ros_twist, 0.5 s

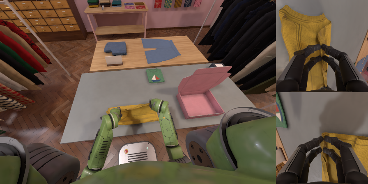R 446 -179 46, 52 0 -85, -85 -1 -52, 0, tips 18 -2 147, 18 14 147, -18 9 147, -18 -7 148. L 389 118 74, 53 1 -85, 85 0 53, 0, tips 19 4 147, 18 -10 147, -18 -7 146, -18 9 148. Base. Camera 101 -9 766, 55 -7 -83, -12 -99 0

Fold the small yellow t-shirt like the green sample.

right_twist: {linear: {x: -0.009, y: 0.000, z: -0.018}, angular: {x: 0.00, y: -0.20, z: 0.00}}
right_gripper: {position: 0.000}
right_thumb: {thumb_x: 0.000, thumb_y: 0.000, thumb_z: 0.000}
right_index: {index_x: 0.000, index_y: 0.000, index_z: 0.000}
right_middle: {middle_x: 0.000, middle_y: 0.000, middle_z: 0.000}
right_ring: {ring_x: 0.000, ring_y: 0.000, ring_z: 0.000}
left_twist: {linear: {x: -0.026, y: 0.000, z: -0.063}, angular: {x: -0.01, y: -0.19, z: 0.01}}
left_gripper: {position: 0.000}
left_thumb: {thumb_x: 0.000, thumb_y: 0.000, thumb_z: 0.000}
left_index: {index_x: 0.000, index_y: 0.000, index_z: 0.000}
left_middle: {middle_x: 0.000, middle_y: 0.000, middle_z: 0.000}
left_ring: {ring_x: 0.000, ring_y: 0.000, ring_z: 0.000}
cmd_vel: {linear: {x: 0.000, y: 0.000}, angular: {z: 0.000}}
